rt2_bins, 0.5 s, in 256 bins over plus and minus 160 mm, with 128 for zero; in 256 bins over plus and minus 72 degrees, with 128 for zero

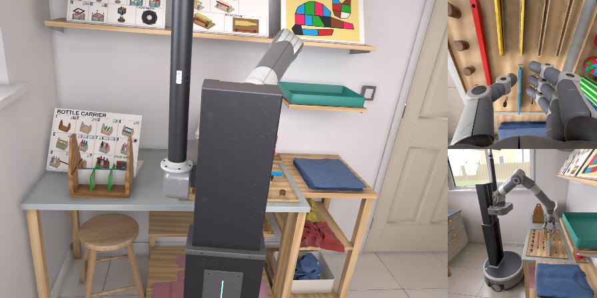R 631 -59 134, 4 1 -100, 99 11 4, 20, tips 0 -23 176, 30 20 178, 0 20 178, -30 20 178. Base. Camera -971 51 814, 92 -2 -38, 1 -100 9

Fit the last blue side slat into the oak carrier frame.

0 137 46 101 129 124 129 222 128 128 128 128 128 128 128 128 128 128 128 128 128 128 128
